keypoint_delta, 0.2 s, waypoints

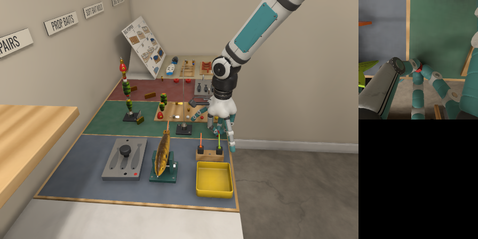R 129 504 656, -2 100 2, 82 1 57, 4, tips 0 -9 147, 105 -34 136, 7 9 147, -6 9 147, -105 -34 136. Base. Camera 529, -1 56 83, 100 3 0

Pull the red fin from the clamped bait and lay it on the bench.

R500501500504499501497499496t500501499i499500501m500500500r500499499l501500501 B500500500
